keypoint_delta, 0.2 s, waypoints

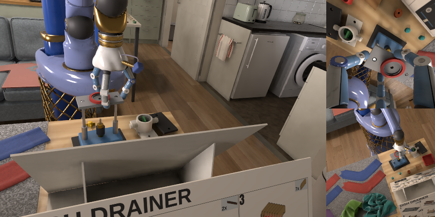R -110 315 557, 0 100 0, -89 0 -45, 61, tips 0 -35 146, 35 20 146, -34 20 146. Base. Camera 1285, 6 52 85, 99 -12 0

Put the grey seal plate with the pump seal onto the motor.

R500504500487501494513500506t500506499i483495496m517494496 B500500500
